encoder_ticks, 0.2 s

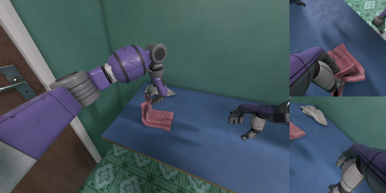R joints 116 75 -75 126 67 -70 47, 499 -254 904, 0 1 -100, 99 13 0, 50, tips 15 14 125, 21 79 125, 4 79 125, -13 80 122. L joints 119 20 -70 71 84 -100 -47, 584 89 900, 6 49 -87, 9 86 49, 4, tips 16 -36 124, 20 -55 125, 4 -55 124, -12 -52 122. Torso joints 304. Base. Head 14 36. Camera 203 22 1201, 79 20 -58, 25 -97 0
3369,2902,1196,3483,2805,1251,2578,50,15,14,125,21,79,125,4,79,125,-13,80,122,3402,2273,1250,2852,3004,913,1518,4,16,-36,124,20,-55,125,4,-55,124,-12,-52,122,304,0,0,2048,2211,2453

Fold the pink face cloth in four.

3368,2902,1196,3483,2805,1251,2578,50,15,14,125,21,79,125,4,79,125,-13,81,122,3416,2218,1218,2832,2971,894,1549,0,17,-52,118,20,-47,122,4,-52,123,-12,-52,122,304,0,0,2048,2213,2452
